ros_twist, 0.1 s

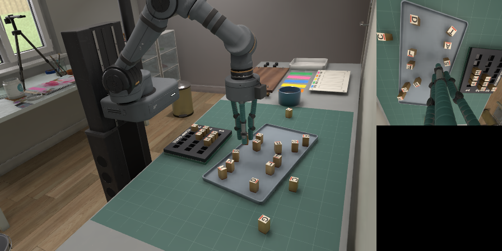R 519 -52 94, 2 -1 -100, -71 -70 -1, 24. Base. Camera 791 -808 546, -48 76 -44, 87 48 -11

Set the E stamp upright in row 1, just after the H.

twist: {linear: {x: -0.279, y: -0.025, z: -0.001}, angular: {x: -0.03, y: -0.07, z: -0.55}}
gripper: {position: 0.014}
cmd_vel: {linear: {x: 0.000, y: 0.000}, angular: {z: 0.00}}
